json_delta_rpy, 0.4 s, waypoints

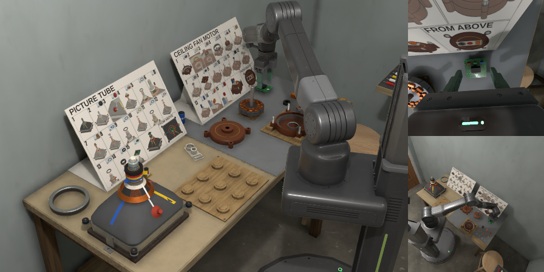R 306 -668 38, -1 1 -100, -43 -90 0, 66. Base. Camera 152 1361 1198, 16 -80 -58, -98 -20 0

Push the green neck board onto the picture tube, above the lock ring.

{"arm": {"position": {"x": -0.8, "y": 0.4, "z": -23.9}, "rotation": {"roll": -0.1, "pitch": -0.2, "yaw": -0.4}}, "base": {"forward": 0.1, "left": 0.0, "turn_left": 0.0}}
